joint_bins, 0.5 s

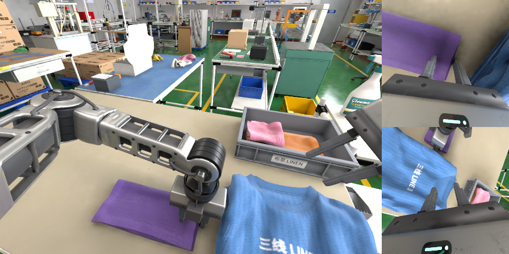R joints 84 56 -67 116 -73 75 -74, 406 -115 214, 9 56 -83, 69 56 46, 40. L joints 83 32 -99 119 -101 88 94, 337 103 19, -1 11 -99, 11 -99 -11, 42. Torso joints 355. Base. Head 20 34. Camera 123 30 446, 77 28 -57, 34 -94 0

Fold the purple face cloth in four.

128 128 128 128 128 128 128 94 127 130 127 129 126 127 127 83 128 128 128 128 128 128
